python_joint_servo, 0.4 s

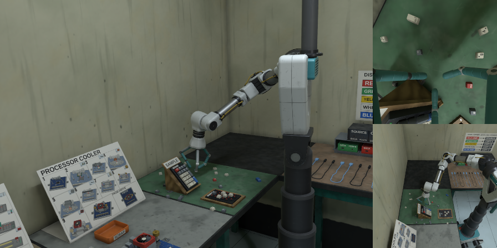R joints 66 54 -101 104 57 -59 -117, 553 -277 37, 17 1 -99, -99 4 -16, 40, tips 0 -27 168, 23 14 168, -22 13 168. Torso joints 505. Base. Camera -156 1266 724, 42 -88 -24, -91 -42 -6
arm.servo_j([1.144, 0.934, -1.766, 1.809, 1.003, -1.031, -2.036])
arm.gripper.move(0.040)
arm.move_thumb(0.000, -0.027, 0.168)
arm.move_index(0.023, 0.014, 0.168)
arm.move_middle(-0.022, 0.013, 0.168)
torso.move(0.505)
base.move(0.000, 0.000, 0.000)

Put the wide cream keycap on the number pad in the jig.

arm.servo_j([1.174, 0.874, -1.773, 1.503, 1.083, -0.852, -2.297])
arm.move_middle(-0.023, 0.013, 0.168)
